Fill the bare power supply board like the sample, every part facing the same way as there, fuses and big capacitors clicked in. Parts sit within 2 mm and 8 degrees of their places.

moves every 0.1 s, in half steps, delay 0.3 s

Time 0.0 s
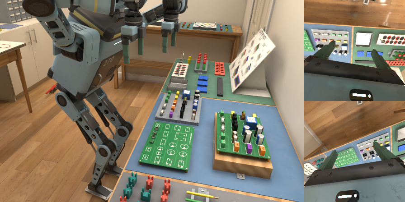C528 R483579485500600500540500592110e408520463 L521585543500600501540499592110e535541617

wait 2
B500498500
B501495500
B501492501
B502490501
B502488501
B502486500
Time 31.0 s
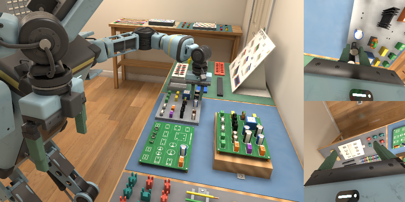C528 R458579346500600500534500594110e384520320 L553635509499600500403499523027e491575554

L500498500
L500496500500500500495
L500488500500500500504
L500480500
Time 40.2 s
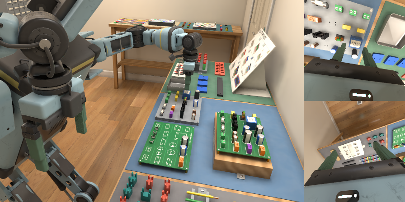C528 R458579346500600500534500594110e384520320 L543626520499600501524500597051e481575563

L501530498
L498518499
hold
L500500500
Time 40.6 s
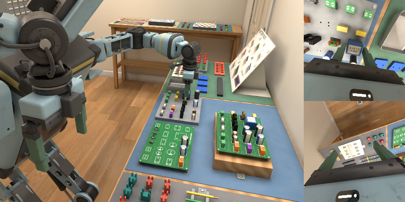C528 R458579346500600500534500594110e384520320 L544636520499600501524499597051e481577563

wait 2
L500500500500500500495
hold
L500500500500500500495
hold
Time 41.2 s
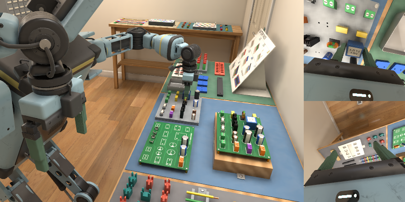C528 R458579346500600500534500594110e384520320 L543637520499600501524500597046e481577563

L500500500500500500495
hold
L500498500500500500495
L500496500500500500504
L500488500
L500478500
L499460493
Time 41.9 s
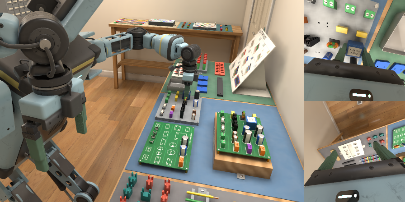C528 R458579346499600500534500594110e384520320 L543636520499600501524499597044e481577563

L496440480
L491434461
L489444438
L487464417e529480469
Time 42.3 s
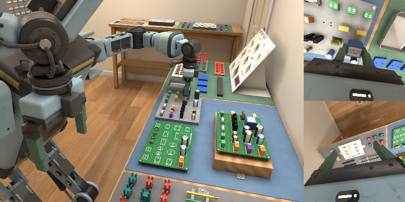C528 R458579346499600500534500594110e384520320 L543628518499600501524500597044e481576563

L483484407e536480464
L482496404e538484460
L481498401
L480500403
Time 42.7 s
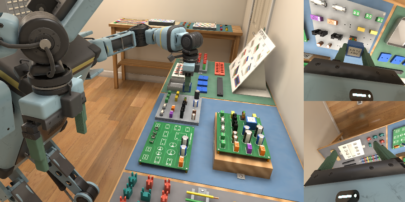C528 R458579346499600500534500594110e384520320 L540619502499600501524499597044e488572557

L480500403
L483498402
L483498402e538486436
L482500404e535484432
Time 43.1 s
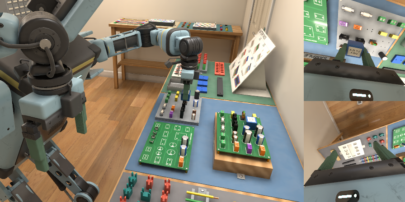C528 R458579346499600500534500594110e384520320 L536620483499600501524499597044e494570549

L482502404
L482510404
L483524407
L485540421
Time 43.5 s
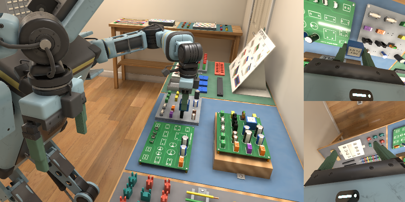C528 R458579346499600500534500594110e384521320 L532620459499600501524499597044e505567530

L489546442e515512448
L492542465
L498528486
L499518497
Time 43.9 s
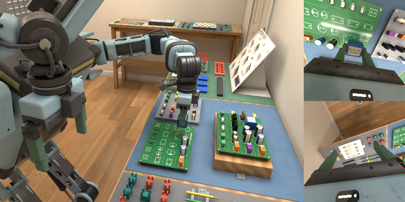C528 R458579345499600500534500594110e384521320 L529626443499600501524499597044e509569518

hold
hold
hold
L500502500
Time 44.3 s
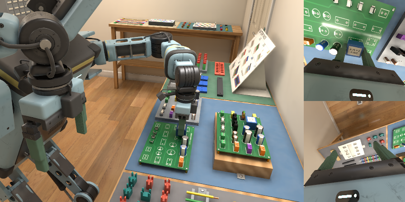C528 R458579346499600500534500594110e384520320 L528632439499600501524499597044e511571514

L500506500
L499510502
L500510500
L500512500
L500514500
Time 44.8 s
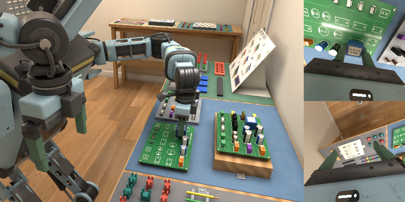C528 R458579346500600500534500594110e384520320 L528633439499600501524499597044e511572514

hold
hold
hold
L500504500500498500510
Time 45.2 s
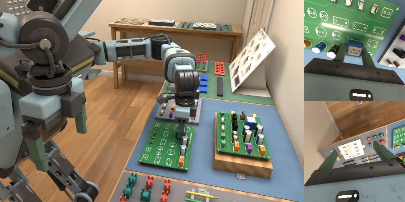C528 R458579346500600500534500594110e384520320 L528635439499600501524499597044e511573514

L500504500500498500505
L500504500500500500500
hold
L500494500
L500484500
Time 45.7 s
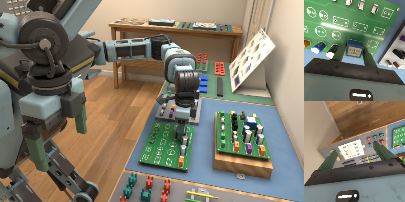C528 R458579346499600500534500594110e384520320 L528636440499600501523499597049e511574514

L500472500
L500462500
L499466506
L501480518
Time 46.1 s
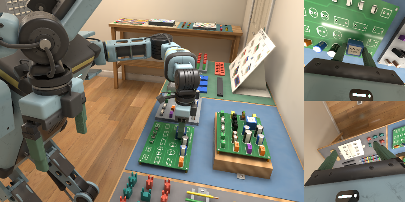C528 R458579346499600500534500594110e384520320 L528633439499600501523499597049e511572514

L501492540500500500495
L501498564e484496559
L502500582500500500495e477496571
L502498593500500500495e469502583
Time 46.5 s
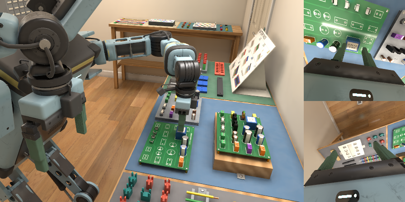C528 R458579345500600500534500594110e384520320 L528628444499600501523499597048e509570518

L504496597e462504584
L504502598502500501494e459508580
L504500598e456506577
L503500600
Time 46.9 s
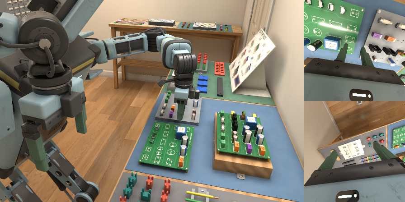C528 R458579346500600500534500594110e384521320 L529627461499600501523500597039e505570531

L504498598500500500500
L504498598
L504500598
L503500596
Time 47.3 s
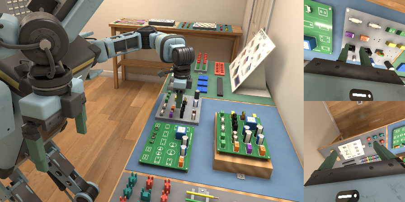C528 R458579346500600500534500594110e384521320 L530627486499600501523500597033e492573552

L502500587
L503500572
L503506547
L501518522
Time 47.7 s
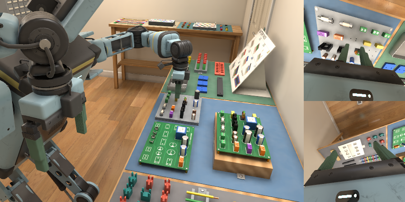C528 R458579346500600500534500594110e384521320 L530627504499600500523500597033e482575562

L500530509
L501540503
L500540500
L501530498
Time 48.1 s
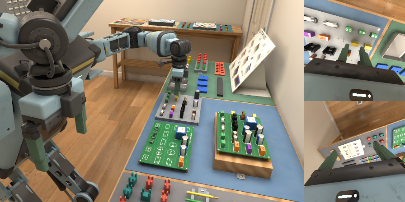C528 R458579346500600500534500594110e384521320 L531631513499600501523499597033e476577567

L500516500
hold
hold
hold
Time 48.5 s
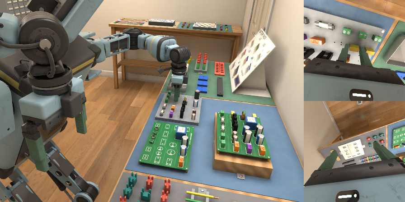C528 R458579346499600500534500594110e384521320 L531637513499600501523499597033e476579567

L500500500500500500495
hold
L500500500500500500495
hold
L500500500500500500495
